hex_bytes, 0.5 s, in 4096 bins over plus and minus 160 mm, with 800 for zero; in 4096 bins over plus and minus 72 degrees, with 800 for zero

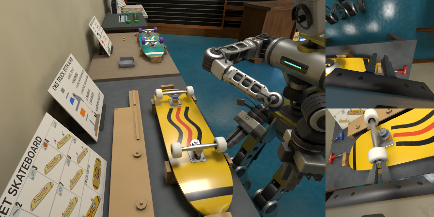R 234 522 553, -68 70 -24, -16 17 97, 12. L 311 443 333, 0 100 0, -15 0 -99, 19. Base. Camera 645, 0 56 83, 100 1 0

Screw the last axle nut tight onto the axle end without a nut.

8147F581B8EA8098FAFFD800800800800800800D3A800800800
